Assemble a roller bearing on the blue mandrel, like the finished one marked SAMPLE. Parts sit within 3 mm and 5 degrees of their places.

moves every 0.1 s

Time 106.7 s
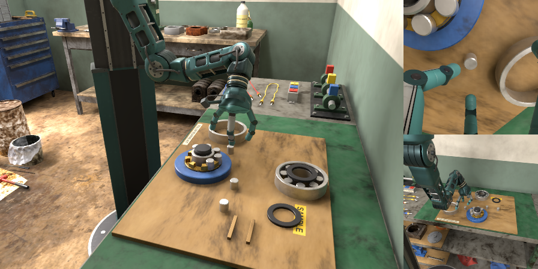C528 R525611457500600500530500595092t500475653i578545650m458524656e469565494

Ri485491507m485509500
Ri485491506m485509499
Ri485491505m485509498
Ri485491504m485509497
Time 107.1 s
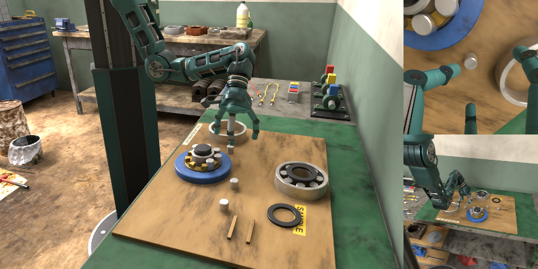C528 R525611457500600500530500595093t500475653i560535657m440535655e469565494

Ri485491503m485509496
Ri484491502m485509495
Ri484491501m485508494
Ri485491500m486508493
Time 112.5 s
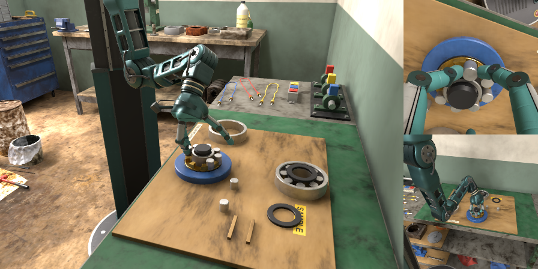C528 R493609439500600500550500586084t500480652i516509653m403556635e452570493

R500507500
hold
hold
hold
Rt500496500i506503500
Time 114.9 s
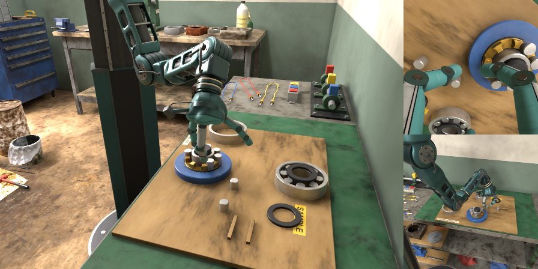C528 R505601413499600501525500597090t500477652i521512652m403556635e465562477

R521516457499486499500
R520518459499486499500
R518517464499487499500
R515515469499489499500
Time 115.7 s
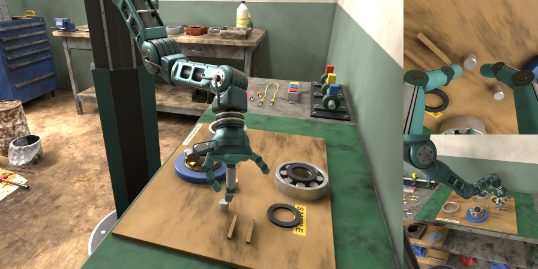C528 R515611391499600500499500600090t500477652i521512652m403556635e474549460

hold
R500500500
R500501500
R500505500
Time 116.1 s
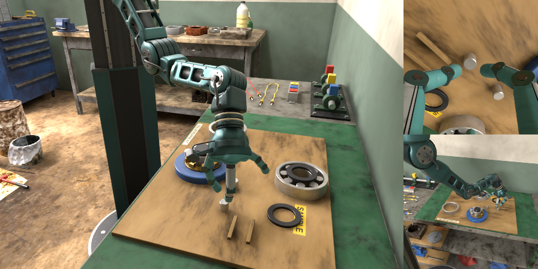C528 R515611391500600500499500600090t500477652i521512652m403556635e473550460

R500510500
R500513500
R500513500
R501510500
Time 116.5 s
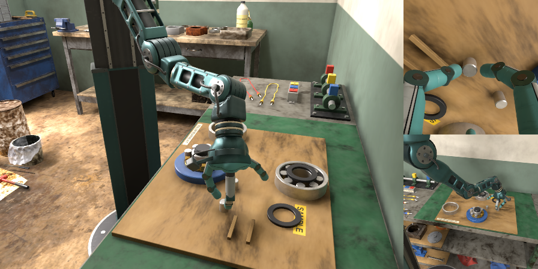C528 R515616391500600501499499600090t500477652i521512652m403556635e474549459

R501507500
R500504500
hold
hold
hold
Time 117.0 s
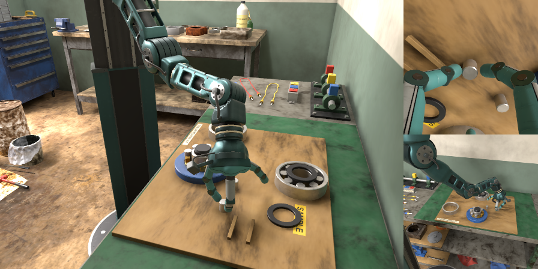C528 R516618391500600500499500600090t500477652i521512652m403556635e474549459

Rt500504500i495497500
hold
Rt500503500
Rt500503500i496498500
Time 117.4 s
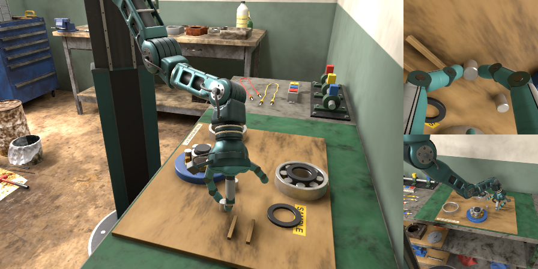C528 R515618391500600500499500600086t500479653i518510653m403556635e474549459

Rt500504500i494497499
Rt500505499i493496498
Rt500506498i491495497
Rt500506497i490495496
Rt500506496i490494495
hold
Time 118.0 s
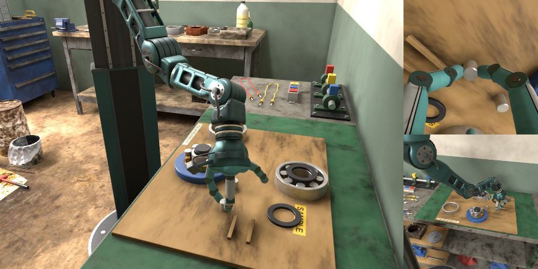C528 R515618391500600500499500600084t500480653i516509653m403556635e474549459

hold
hold
R499492501
R498484505499498500500
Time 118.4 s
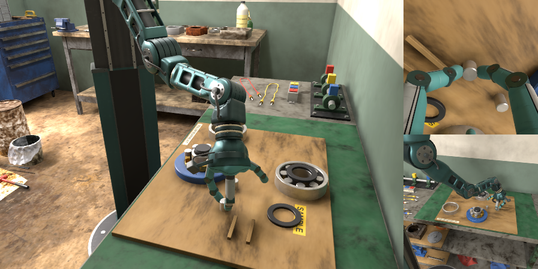C528 R515617391500600500499500600084t500479652i515509653m403556635e474549459

R494478514499496500500
R489474524500493500500
R485474531501491500500
R482478536501489501500
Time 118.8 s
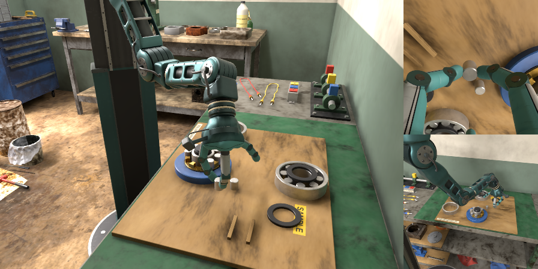C528 R511606400501600500489501599084t500479652i515509653m403556635e467558468

R480485540500487501500
R480490543500486500500
R481495541501486500500
R483498535501488501500
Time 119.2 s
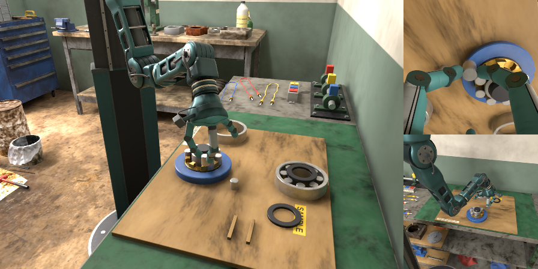C528 R503601418500600499470501595084t500479652i515509653m403556635e456567482

R487500526501491501500
R492502517501495500500
R497502508501498500500
hold
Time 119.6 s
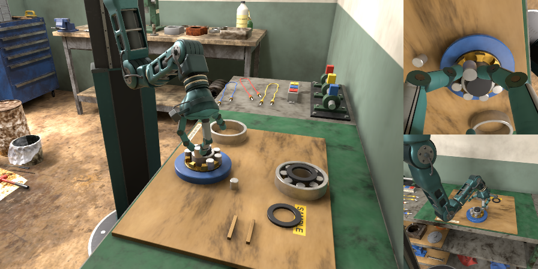C528 R499602426500600500461500592084t500479652i515509653m403556635e451569488

hold
hold
R498503500
R498507500
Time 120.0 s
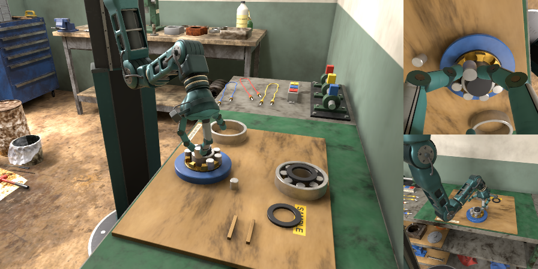C528 R499602426500600500461500592084t500479652i515509653m403556635e451569488

R499512500
R500514499
R500514499
R500512500
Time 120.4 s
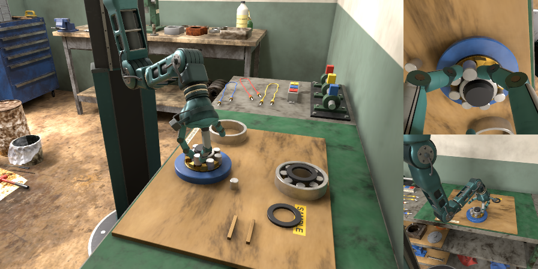C528 R499608426500600500461500592084t500479652i515509653m403556635e450570489

R499510501
R500507500
hold
hold
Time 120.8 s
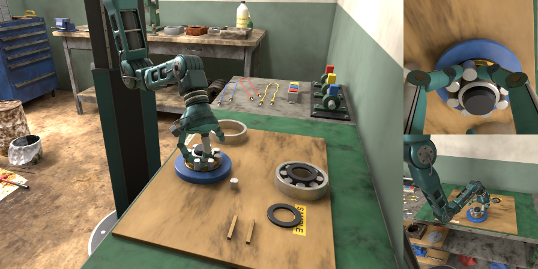C528 R499611426500600500461500592084t500479652i515509653m403556635e450570490

R500500500
hold
Rt500497500i504502500
Rt500496500i507504500
Rt500495500
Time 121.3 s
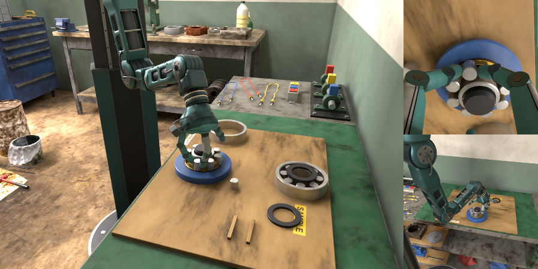C528 R499611426500600500461500592088t500477652i518510653m403556635e449570490

Rt500498500i505503500
Rt500501500i501500500
Ri499499500
hold
hold
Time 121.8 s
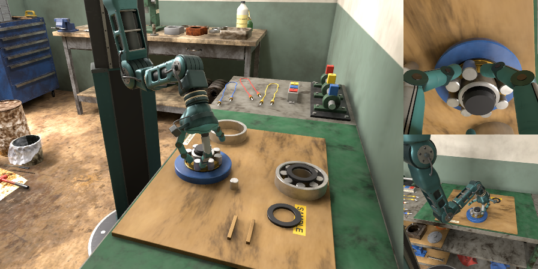C528 R499611426500600500461500592090t500476652i521512653m403556635e449570490

hold
hold
R500491500
R501482499
R509480495
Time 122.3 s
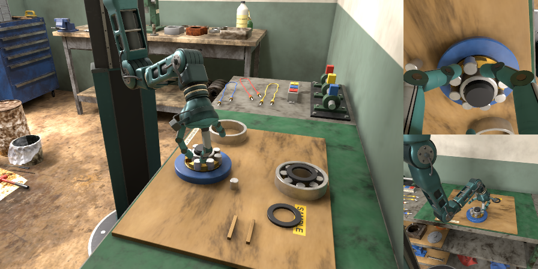C528 R499606426500600500461500592090t500476652i521512653m403556635e450570489

R520483490500501500500
R532492483500503500500
R540502478500504500500
R540512478500504500500
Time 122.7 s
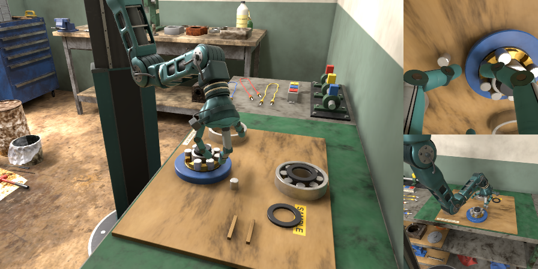C528 R514604418500600500465500594090t500476652i521512653m403556635e460565480

R534517482500504500500
R524516487
R515512492499502499500
R506506497
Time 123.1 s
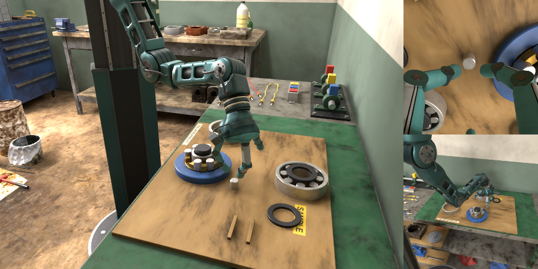C528 R523611413500600500469500595090t500476652i521512653m403556635e469560474

hold
R500500500
hold
R500501500
R500505500
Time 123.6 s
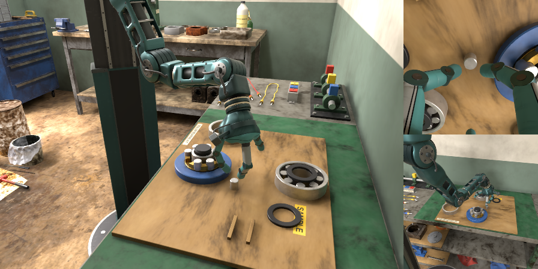C528 R523611413500600500469500595090t500476652i521512653m403556635e469560474

R500510500
R499513500
R499514499
R500511499
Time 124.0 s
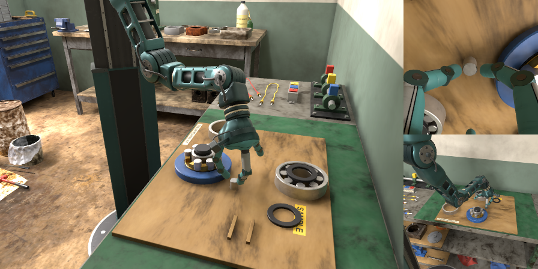C528 R523616413500600500469500595090t500476652i521512653m403556635e469560474

R500507500
hold
hold
R500500500
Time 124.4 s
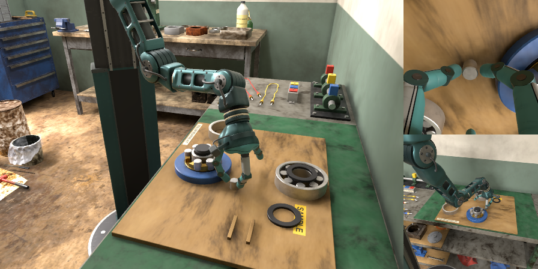C528 R523618413500600500469500595090t500476652i521512653m403556635e469560474

hold
Rt500504500i495497500
hold
hold
Rt500503500i496498499
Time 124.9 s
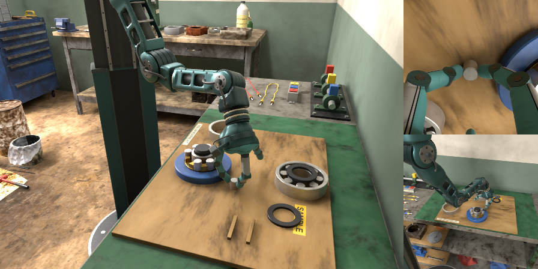C528 R523618413500600500469500595086t500479653i517510653m403556635e469560474

Rt500504500i495497498
Rt500505500i493496497
Rt500505499i492495496
Rt500505498i491495495
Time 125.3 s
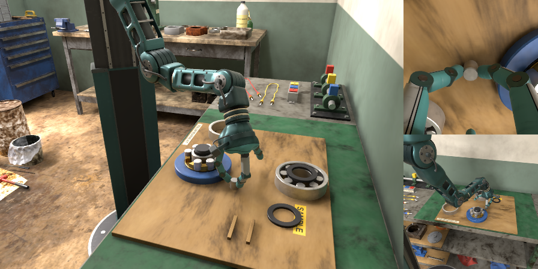C528 R523618413500600500469500595084t500480654i517510653m403556635e469560474

Rt500505497i490494495
hold
R500500500
hold
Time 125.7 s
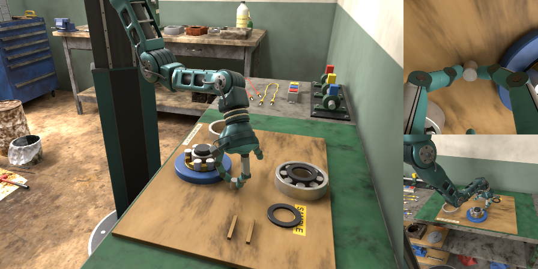C528 R523618413500600500469500595084t500479653i516509652m403556635e469560474

hold
R498491501
R495481503500502500500
R486472508500505500500
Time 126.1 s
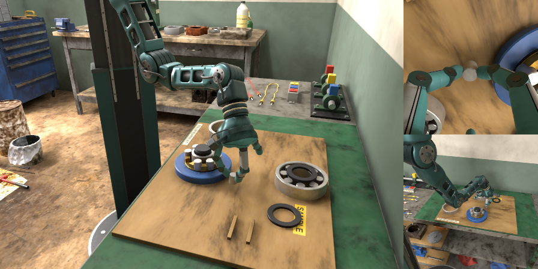C528 R521613414500600500471500596084t500479653i515509652m403556635e468560475

R478466513500508500500
R472466517500509500500
R470469518501510500500
R467477520501512501500
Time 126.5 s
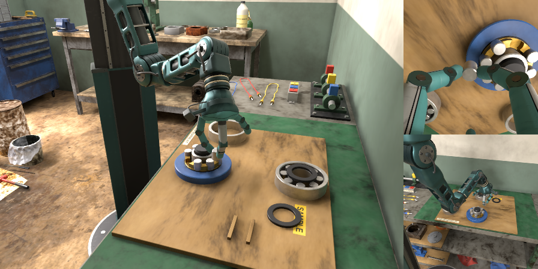C528 R509599421501600500485501599084t500479653i515509652m403556635e462564480

R464486522501514501500
R465498522501514501500
R468506519500512501500
R478512513500508501500
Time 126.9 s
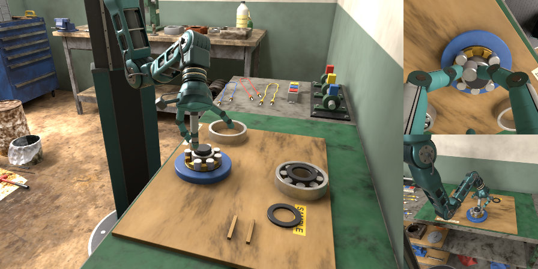C528 R495598430500600499503501600084t500479653i515509652m403556635e454569488

R487514508501505501500
R495510503
hold
hold
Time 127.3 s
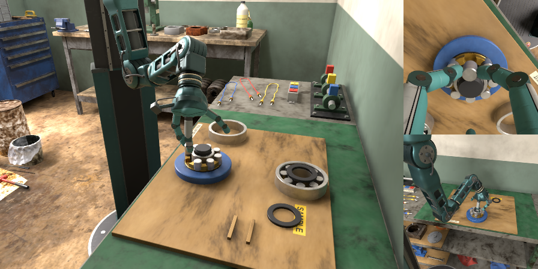C528 R493602431500600500506500600084t500479653i515509652m403556635e451570491

hold
R499503500
R499507500
R499511500
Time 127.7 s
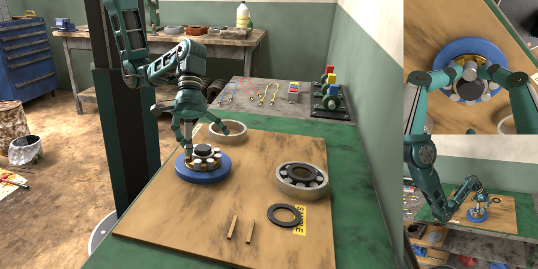C528 R493604431500600500506500600084t500479653i515509652m403556635e450570491

R500514500
R500514500
R500512500499500499500
R500509500
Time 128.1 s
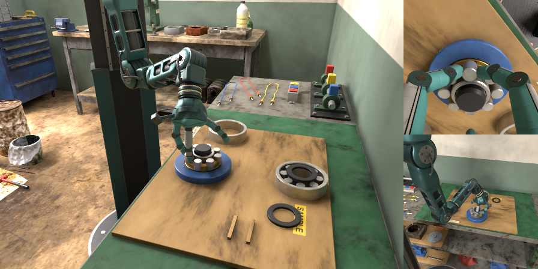C528 R493610431500600500506500600084t500479653i515509652m403556635e449570493

R500507500
hold
R500501500
hold
hold
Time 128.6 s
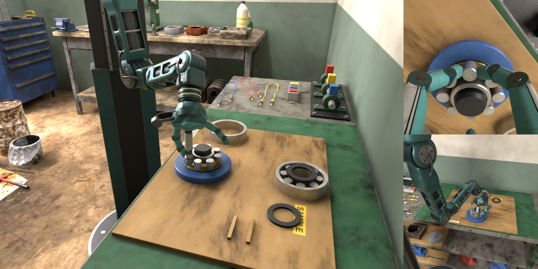C528 R493611431500600500506500600084t500479653i515509652m403556635e448570493

Rt500495500i506504500
Rt500492500i506504499
Rt500489499
Rt500496500i505503500
